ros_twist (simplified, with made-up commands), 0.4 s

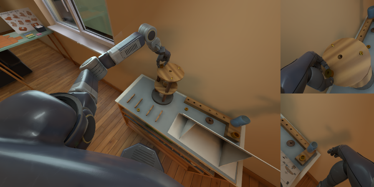R 392 -572 301, 0 0 -100, 100 0 0, 96, tips 15 -12 123, 21 106 124, 4 106 125, -13 107 122, -28 104 102. L 624 96 322, 0 0 -100, -74 68 0, 14, tips 15 -26 124, 16 -66 125, 7 -45 69, -10 -42 62, -21 -41 56. Base. Head 23 55. Camera 100 27 724, 53 23 -82, 39 -92 0

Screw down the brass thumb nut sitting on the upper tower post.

right_twist: {linear: {x: 0.000, y: 0.000, z: 0.000}, angular: {x: 0.00, y: 0.00, z: 0.00}}
right_gripper: {position: 0.096}
right_thumb: {thumb_x: 0.000, thumb_y: 0.000, thumb_z: 0.000}
right_index: {index_x: 0.000, index_y: 0.000, index_z: 0.000}
right_middle: {middle_x: 0.000, middle_y: 0.000, middle_z: 0.000}
right_ring: {ring_x: 0.000, ring_y: 0.000, ring_z: 0.000}
right_little: {little_x: 0.000, little_y: 0.000, little_z: 0.000}
left_twist: {linear: {x: 0.000, y: 0.000, z: 0.000}, angular: {x: 0.00, y: 0.00, z: 0.00}}
left_gripper: {position: 0.000}
left_thumb: {thumb_x: -0.009, thumb_y: -0.021, thumb_z: -0.003}
left_index: {index_x: 0.008, index_y: 0.020, index_z: -0.005}
left_middle: {middle_x: 0.000, middle_y: 0.000, middle_z: 0.000}
left_ring: {ring_x: 0.000, ring_y: 0.000, ring_z: 0.000}
left_little: {little_x: 0.000, little_y: 0.000, little_z: 0.000}
cmd_vel: {linear: {x: 0.000, y: 0.000}, angular: {z: 0.000}}
head: {pan: 0.00, tilt: 0.00}
